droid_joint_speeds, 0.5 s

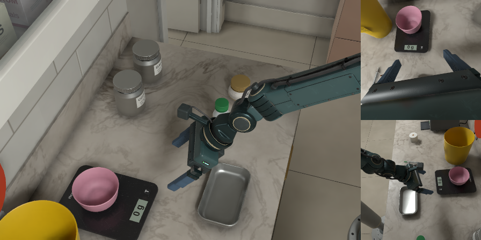R joints 7 16 122 -13 5 165, 490 6 143, 61 16 -78, 25 -97 0, 110. Camera 268 568 979, 23 -62 -75, -95 -32 -3

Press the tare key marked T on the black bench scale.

done
